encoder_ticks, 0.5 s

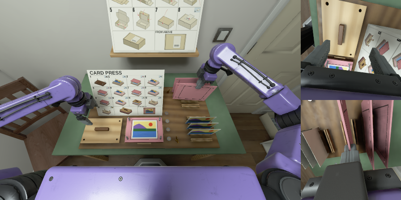R joints 73 55 111 94 -55 -115 -15, 535 -270 204, -1 12 -99, 100 0 -1, 3. L joints 101 83 72 132 -62 -102 -10, 375 300 176, 0 0 -100, 100 0 0, 94. Torso joints 821. Base. Head 0 57. Camera 120 1 703, 54 0 -84, 0 -100 0
2881,2679,3307,3120,1420,740,1877,3,3199,2993,2872,3549,1346,891,1937,94,821,0,0,2048,2049,2700

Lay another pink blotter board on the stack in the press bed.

2731,2950,3396,3267,1740,1062,1629,0,3199,2993,2872,3549,1346,892,1936,94,821,0,0,2048,2049,2700
